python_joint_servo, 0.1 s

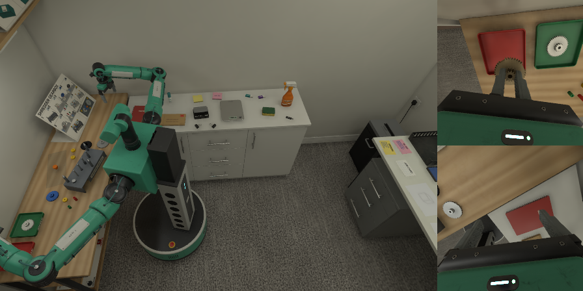R joints 114 79 -90 111 -77 110 -142, 457 -462 215, 1 0 -100, -8 -100 0, 110. L joints 117 75 -108 91 97 -98 16, 541 552 144, 0 -1 -100, 0 -100 1, 18. Torso joints 519. Base. Camera -552 720 1406, 13 -60 -79, -98 -20 0
right.servo_j([1.996, 1.380, -1.566, 1.933, -1.339, 1.927, -2.470])
right.gripper.move(0.110)
left.servo_j([2.048, 1.312, -1.886, 1.593, 1.698, -1.712, 0.275])
left.gripper.move(0.018)
torso.move(0.519)
base.move(0.000, 0.000, 0.000)

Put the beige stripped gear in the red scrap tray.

left.servo_j([1.963, 1.332, -1.902, 1.567, 1.661, -1.616, 0.228])
left.gripper.move(0.000)
